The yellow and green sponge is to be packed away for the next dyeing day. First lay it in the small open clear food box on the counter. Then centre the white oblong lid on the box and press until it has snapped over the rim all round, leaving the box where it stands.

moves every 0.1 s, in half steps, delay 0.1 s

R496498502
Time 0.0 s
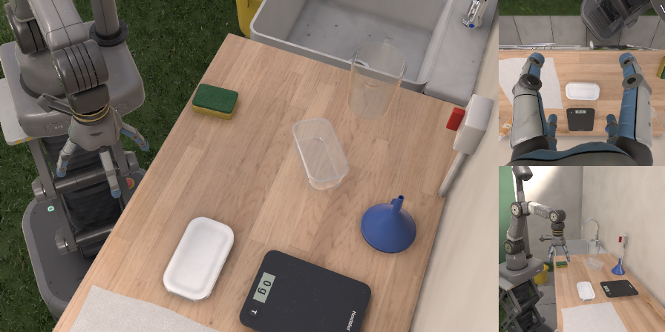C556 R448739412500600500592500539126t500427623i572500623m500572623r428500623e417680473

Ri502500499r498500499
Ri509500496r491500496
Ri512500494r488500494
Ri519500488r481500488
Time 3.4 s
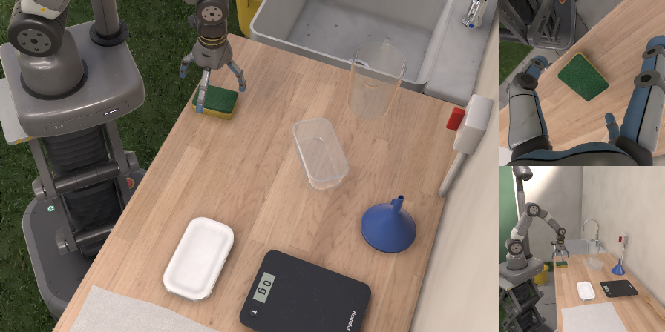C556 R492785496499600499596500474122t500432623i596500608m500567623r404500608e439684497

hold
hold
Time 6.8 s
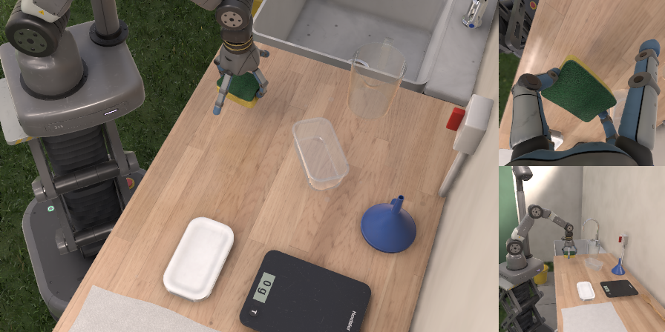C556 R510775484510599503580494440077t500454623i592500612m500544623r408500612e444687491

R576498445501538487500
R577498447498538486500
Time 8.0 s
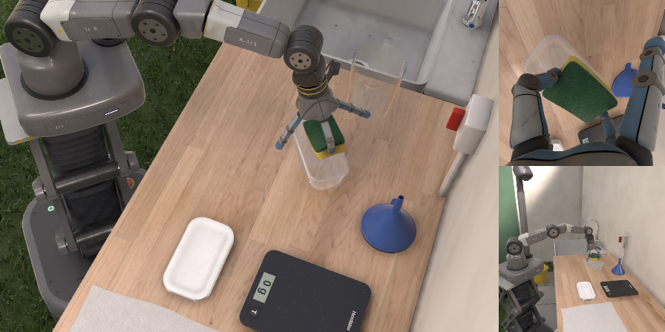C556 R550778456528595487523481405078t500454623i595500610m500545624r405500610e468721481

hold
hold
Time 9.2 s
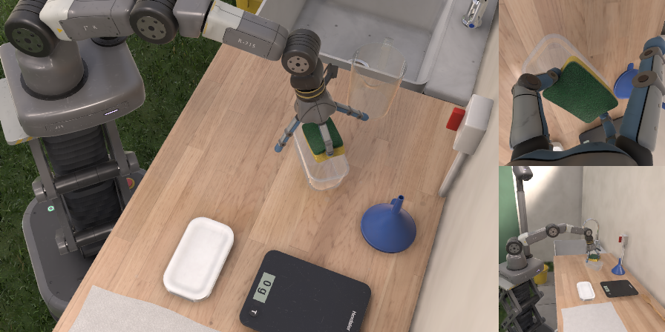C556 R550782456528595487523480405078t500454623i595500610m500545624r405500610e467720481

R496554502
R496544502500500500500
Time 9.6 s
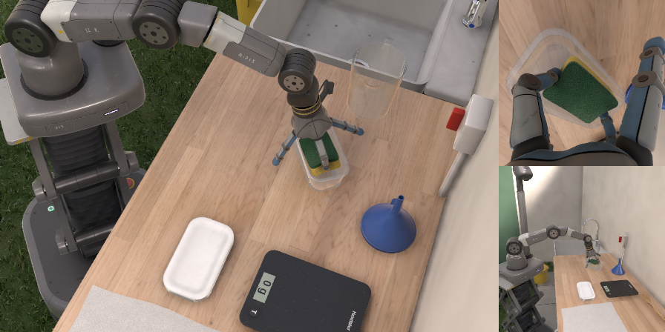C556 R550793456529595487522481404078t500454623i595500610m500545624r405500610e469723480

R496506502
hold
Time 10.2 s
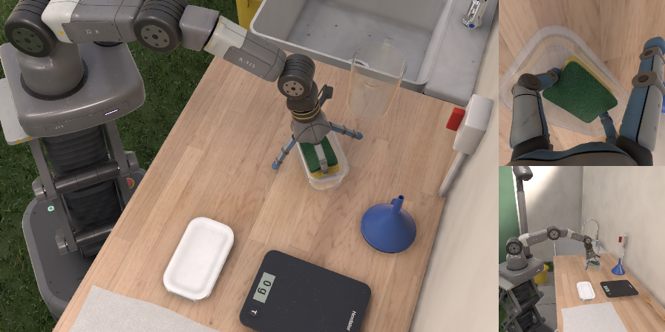C556 R550797456529595487522481404078t500454623i595500610m500545624r405500610e469725480

R496498500t500488500m500514500
Rt500490499m500513499
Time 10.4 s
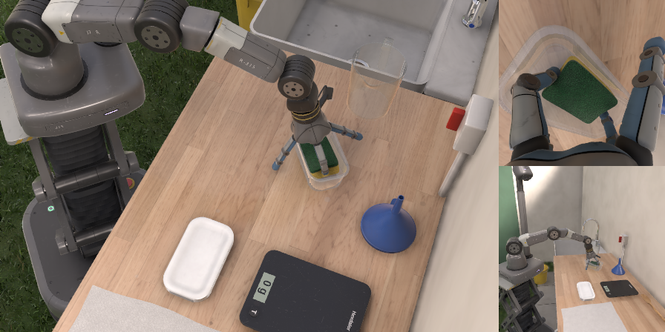C556 R550797456529595487522481404085t500450624i595500610m500548624r405500610e469725480

Ri501500499r499500499
Rt500498500
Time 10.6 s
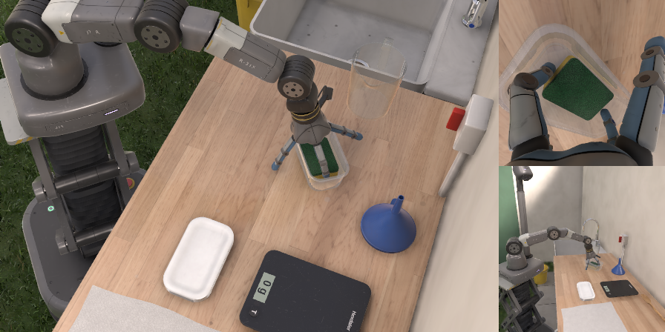C556 R550797455529595487522481404101t500442623i595500609m500556624r405500609e469725480

R496494502m500501500
R496476502
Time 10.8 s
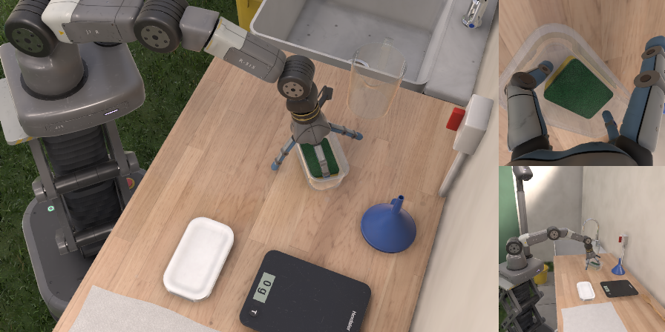C556 R550797455529595487522481404106t500440623i596500609m500560623r404500609e469725480

R496456502
R496436502
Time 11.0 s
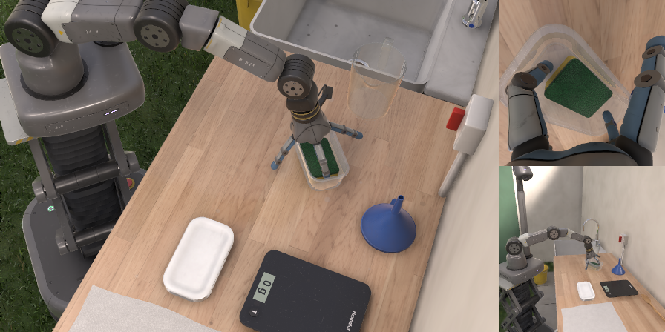C556 R549796455529595487522481404107t500440623i596500609m500560623r404500609e469724480

R498428501
R498436501
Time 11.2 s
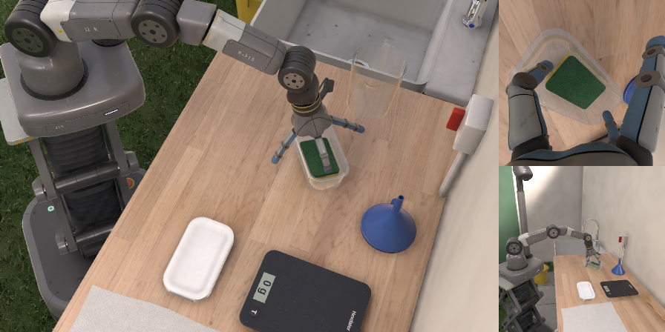C556 R549789455529595487522480404106t500440623i596500608m500560623r404500608e468721480

R496450502
R496472502
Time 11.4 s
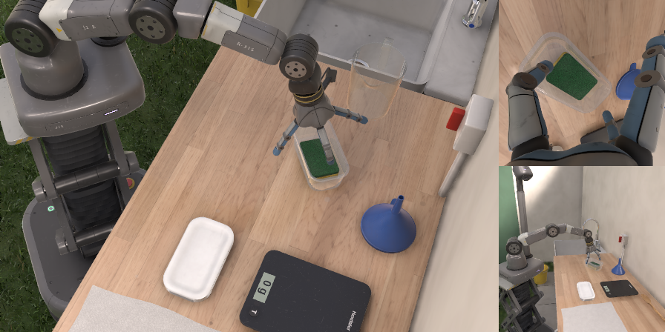C556 R550782455529595487522480404106t500440623i596500608m500560623r404500608e467719481

hold
R496496502
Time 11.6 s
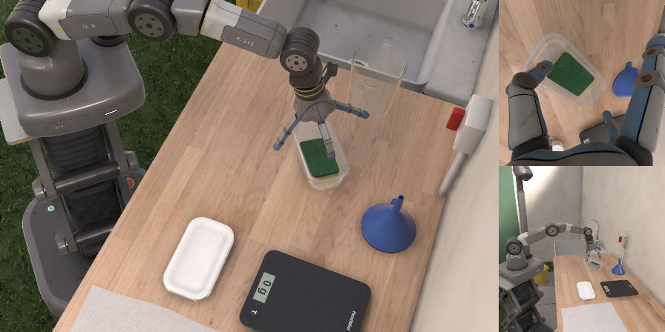C556 R549779455529595487522480404106t500440623i596500608m500560623r404500608e467718481

hold
Rt500498500i497500503m500502500
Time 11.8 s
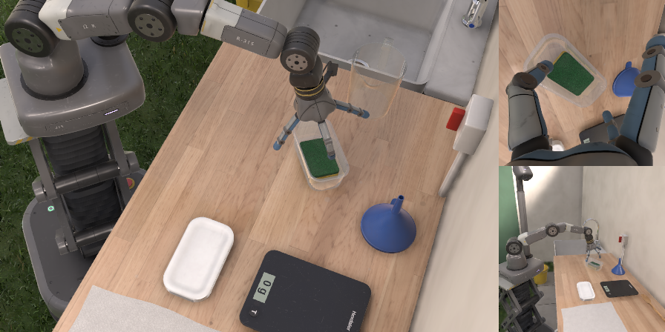C556 R549779456529595487522481404106t500440623i596500608m500560623r404500608e467718481

Ri493500506
Ri493500506m500502500
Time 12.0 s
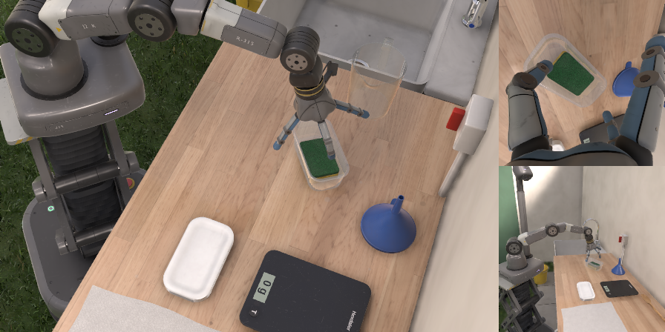C556 R549779456529595487522481404108t500439623i595500609m500561623r404500608e467718481

Rt500498500i493500506m500502500
Ri492500505m500502500
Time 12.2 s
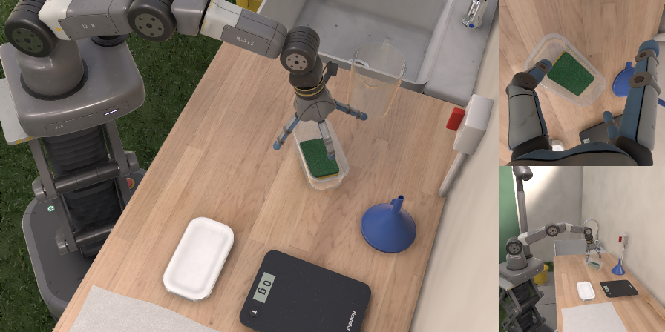C556 R549779456529595487522481404110t500438623i591500613m500562623r404500608e467718481

Rt500498500i492500505m500502500
Rt500498500i492500505m500502500
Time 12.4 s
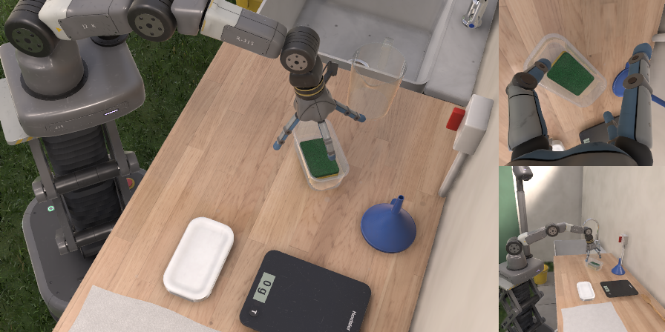C556 R549779456529595487522481404113t500437623i585500618m500563623r404500608e467718481

Rt500498500i492500504m500502500
Rt500498500i492500504m500502500
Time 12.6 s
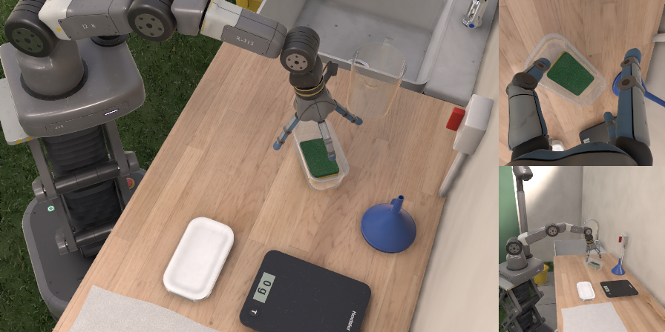C556 R549779456529595487522481404115t500436623i578500622m500564623r404500608e467718481

Rt500498500i492500504m500502500
Rt500498500i492500503m500502500
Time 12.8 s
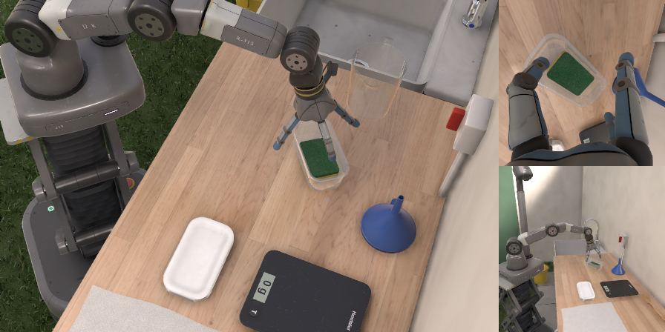C556 R549779456529595487522481404118t500434623i571500625m500566623r404500608e467718481

Rt500498500i491500503m500502500
Ri491500503
R495498498i491500502
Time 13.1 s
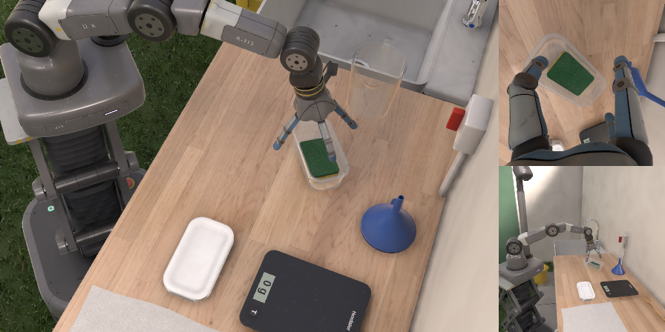C556 R549779456529595487522481404122t500433623i565500627m500567623r404500608e467718481

R481498486500494504500i491500502
R466496471500488509500i491500502
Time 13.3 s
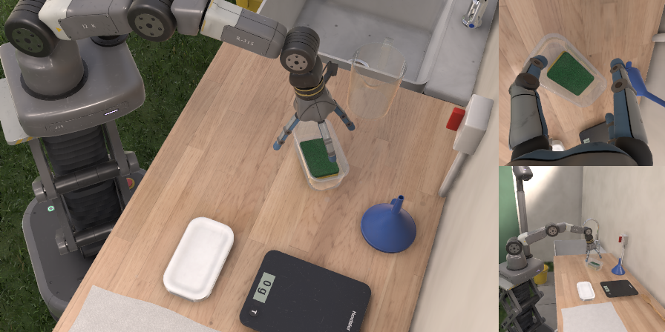C556 R549779455529595487522481404123t500432623i560500629m500568623r404500608e467718481

R449496457499482513500i491500501
R437496445496478517500i491500501
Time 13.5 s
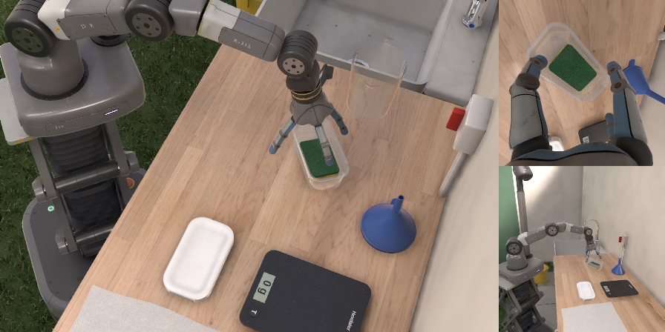C556 R546779452526596488526481405123t500432623i555500630m500568623r404500608e466716479

R429496437495474519500i491500501
R425498432494470522500i491500501
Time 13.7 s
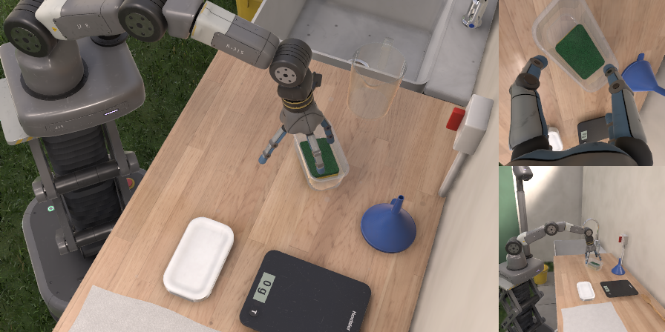C556 R539779446521597489535482408123t500432623i549500631m500568623r404500608e463714476

R423498433493468525500i491500500
R423496433489466524500i491500500
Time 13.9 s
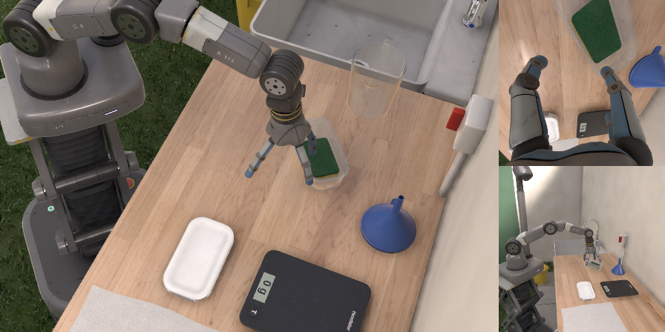C556 R531779439514598489547484413123t500432623i544500631m500568623r404500608e461712472

R423498433488466523500i491500500
R423498433487468521500i491500499
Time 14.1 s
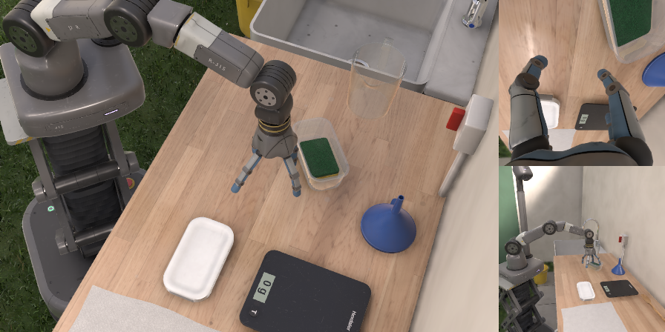C556 R523779431507599487559486421123t500432623i539500631m500568623r404500608e459710470

R423498433485468522500i491500499
R423496433483468521500i491500499
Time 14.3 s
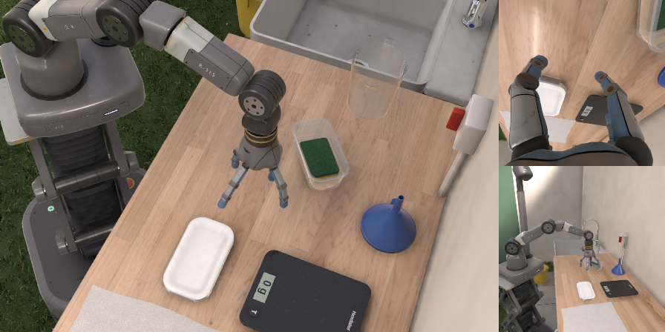C556 R514779423501599483570488429123t500432623i534500631m500568623r404500608e456708467

R421500434482468519500i491500498
R425504437483470516500i491500498
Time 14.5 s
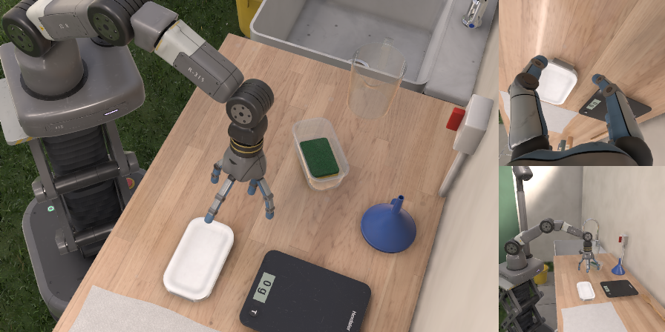C556 R506779416495597477579489439123t500432623i529500630m500568623r404500608e453705466

R435512445484474513500i491500498
R449516457485478511500i491500498
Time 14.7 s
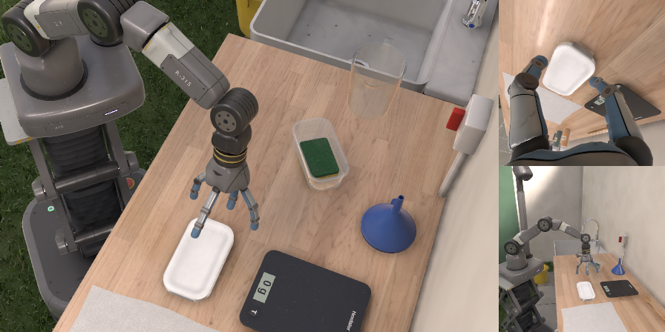C556 R497779408492595470586491450123t500432623i523500629m500568623r404500608e450703464

R467520475490484507500i491500497
R484520487493488505500i492500497
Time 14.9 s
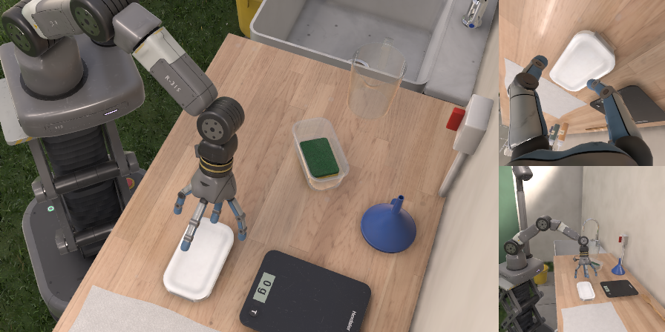C556 R492782403491593464591493458123t500432623i518500628m500568623r404500608e448701463

R492512497494494502500i492500497
Ri492500497
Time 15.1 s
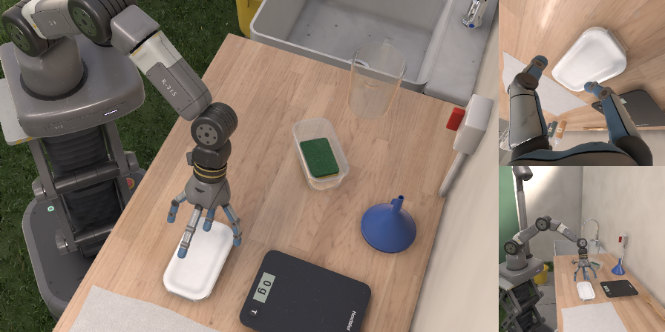C556 R490784401491592462593493463123t500432623i513500626m500568623r404500608e447701463

Ri492500496
Rt500499500i492500496
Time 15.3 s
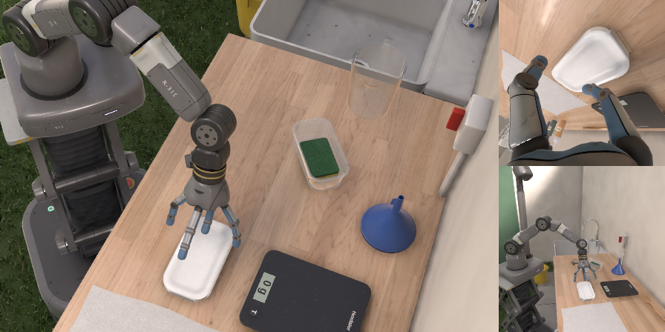C556 R490785401491591460593493463123t500432623i509500625m500568623r404500608e447701463

Ri492500496
Ri492500496
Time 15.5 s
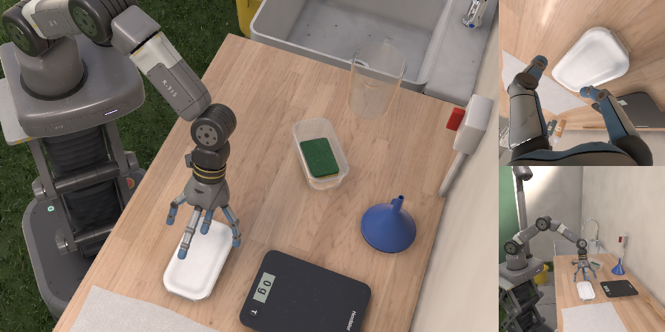C556 R490785401491591460593493463123t500432623i504500622m500568623r404500608e447701463

Ri493500495
Ri493500495
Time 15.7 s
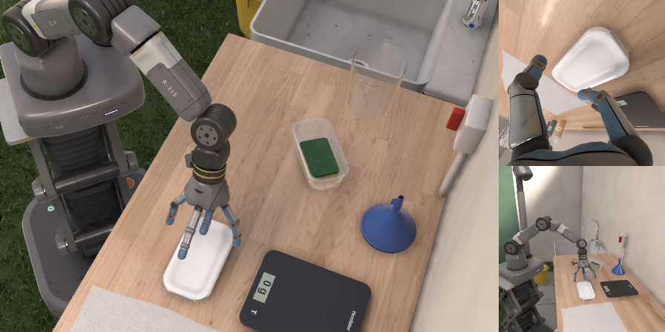C556 R490785401491591460593493463124t500431623i500500620m500568623r404500608e447701463

Rt500499500i493500495
Ri493500495
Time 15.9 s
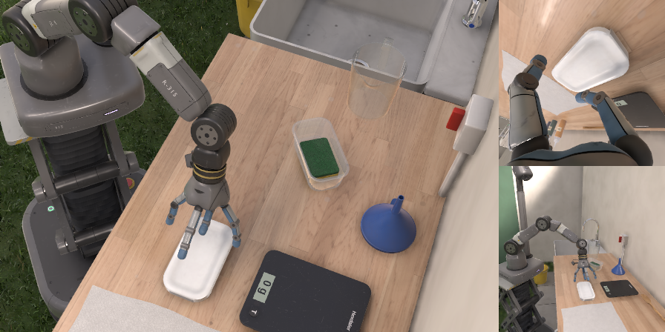C556 R490785401491591460593493463124t500431623i496500617m500568623r404500608e447701463

Ri495500495
Ri496500496
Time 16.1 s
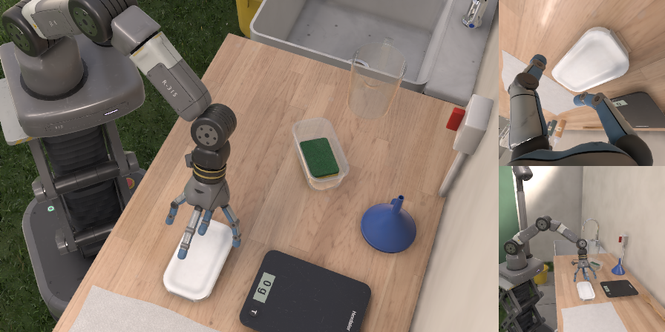C556 R490785401491591460593493463124t500430623i493500615m500568623r404500608e447701463

hold
Ri498500497
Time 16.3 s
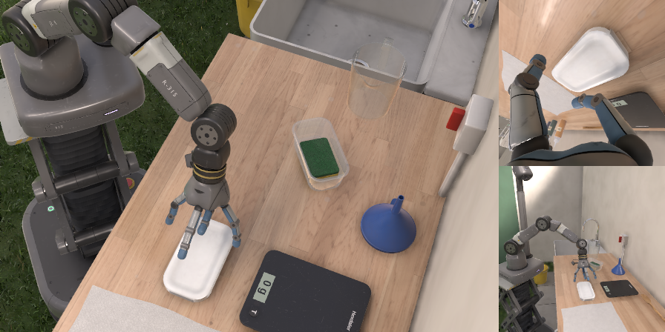C556 R490785401491591460593493463125t500430623i489500611m500568623r404500608e447701463

hold
Ri498500497
Rt500499500i499500497
Ri499500497
Ri499500497
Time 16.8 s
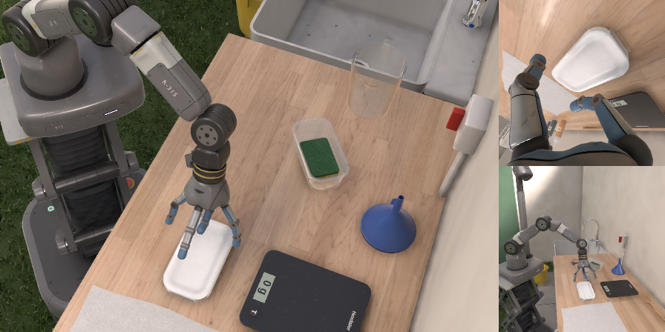C556 R490785401491591460593493463125t500430623i486500608m500568623r404500608e447701463

Ri498500497
R497498499t500501500i498500496r501500500
R497512499
R496528502i499500497
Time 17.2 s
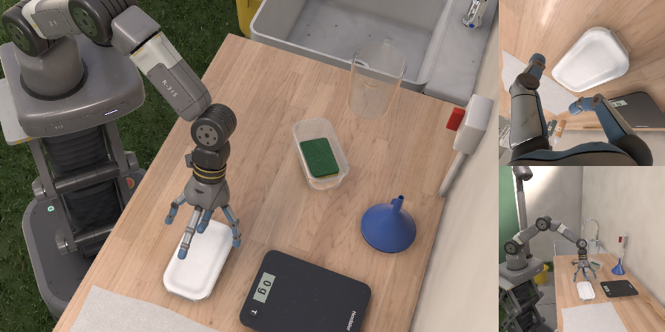C556 R490785401491591460593493463126t500429623i484500604m500568623r404500609e447701463

R496544502i499500497
R496554500500498500500i499500497
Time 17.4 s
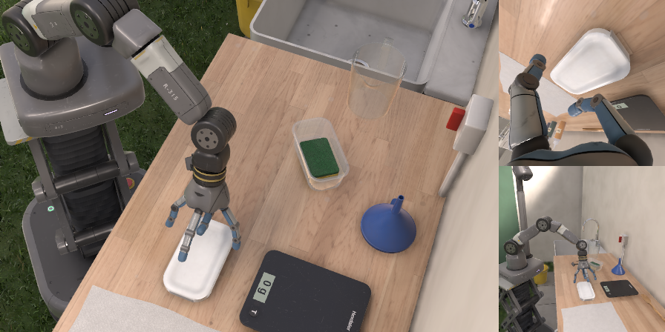C556 R490788401491591460593493463125t500430623i484500602m500568623r405500609e448703462

R496552500i499500497
R498542501i499500497
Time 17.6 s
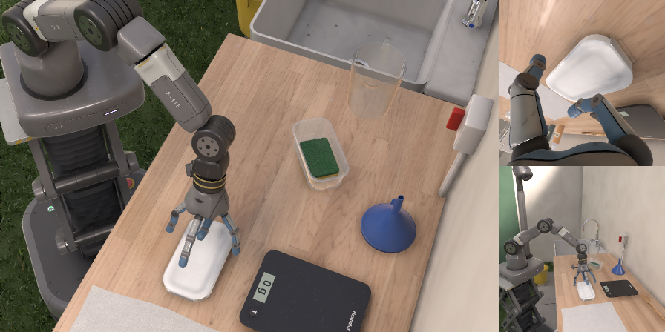C556 R489794401491591460593493464125t500430623i483500600m500568623r405500609e450705461

R498528501t500499500i499500497
R496516502i499500497
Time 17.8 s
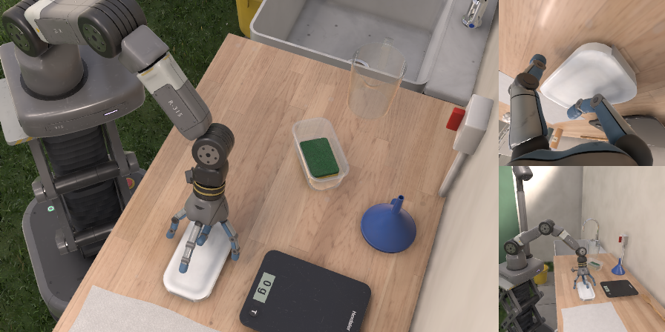C556 R489799401491591460593493464125t500430623i483500598m500568623r405500609e451708460

Ri500500497
Ri500500497
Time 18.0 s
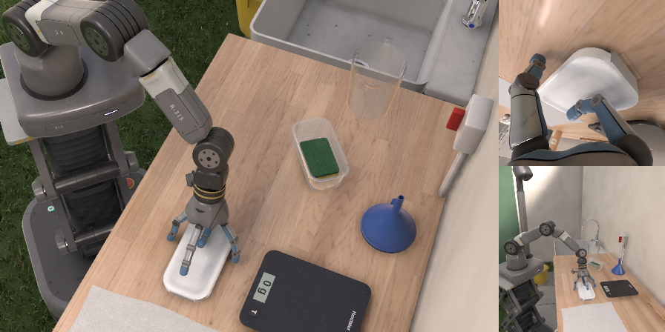C556 R489802401491591460593493464126t500429623i482500597m500568623r405500609e451709459

R498498501i500500497
Ri500500497
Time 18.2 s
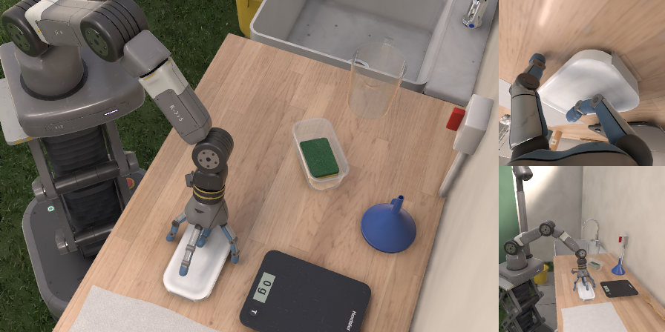C556 R489802401491591460593493464126t500429623i482500594m500568623r405500609e451709459

Ri500500497
Ri500500497
Rt500506500i500500497m500494501
Rt500513503i500500497m500490502
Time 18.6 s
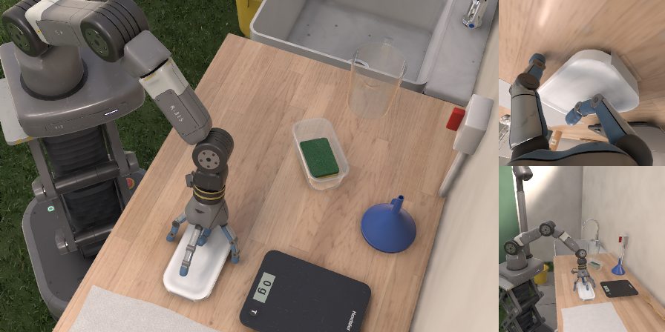C556 R489802401491591460593493464126t500429623i482500591m500568623r405500609e451709459

Rt500514503i500500497m500490502
Rt500514502i500500497m500490502
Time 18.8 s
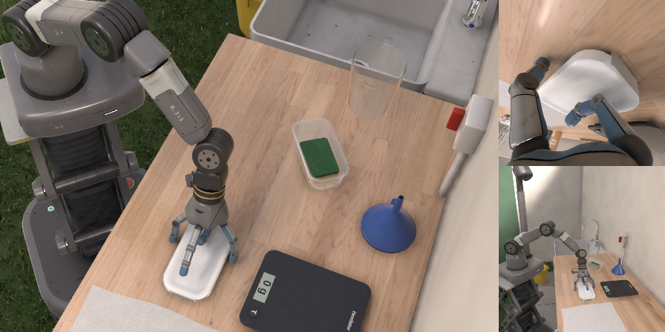C556 R489802401491591460593493464111t500437625i482500589m500562624r405500609e451709459

Rt500510500i500500497m500489501
Rt500508500i500500497m500489501
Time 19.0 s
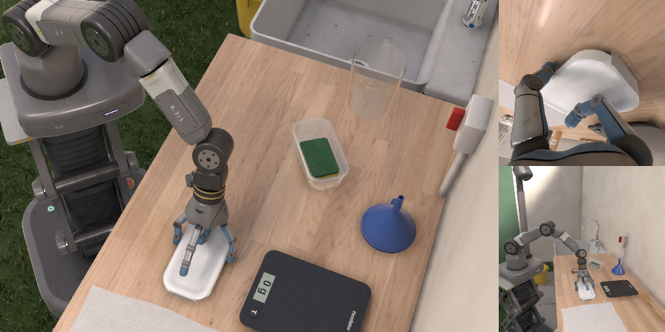C556 R489802401491591460593493464097t500446626i482500587m500556625r405500609e451709459

Rt500508499i500500497m500489501
Rt500511499i500500497
Rt500513499i500500497
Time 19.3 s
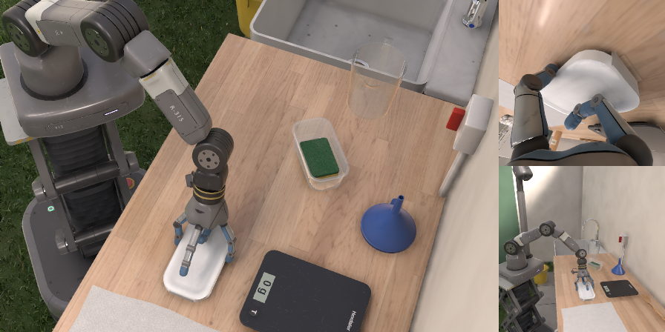C556 R489802401491591460593493464094t500447626i482500585m500555626r405500609e451709459

Rt500517499i500500497
Rt500519498i501500497
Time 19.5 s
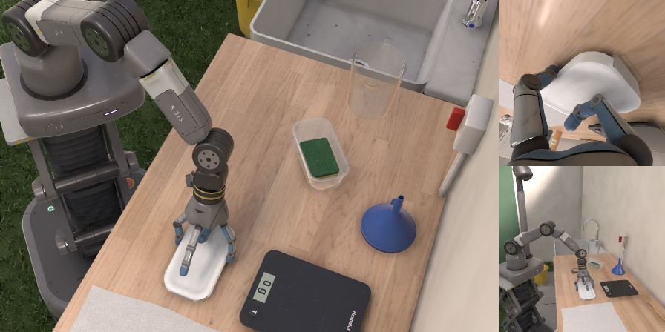C556 R489802401491591460593493464093t500450625i482500583m500556626r405500609e451709459

Rt500519498i501500497
hold
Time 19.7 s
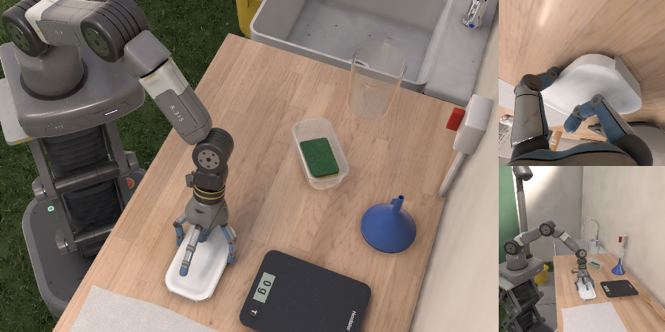C556 R489802401491591460593493464093t500453625i482500581m500559625r405500609e451709459

R498488501
R498474501
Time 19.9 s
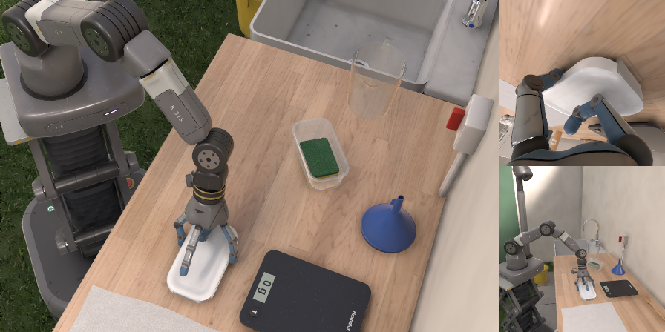C556 R489802401491591460593493464093t500456625i483500579m500562625r405500609e451709459

R498454501
R497436503
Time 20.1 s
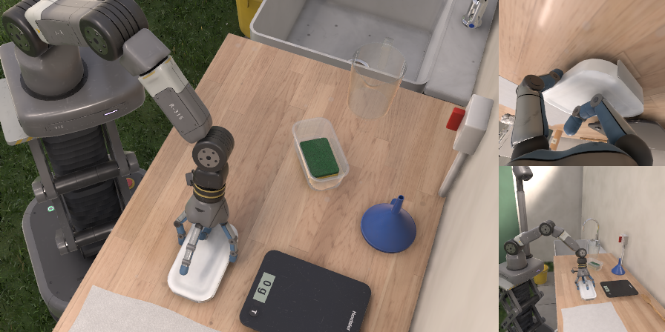C556 R490801401491591460593493464093t500456625i483500579m500562625r405500609e451708460

R506424513
R521418528500496500500
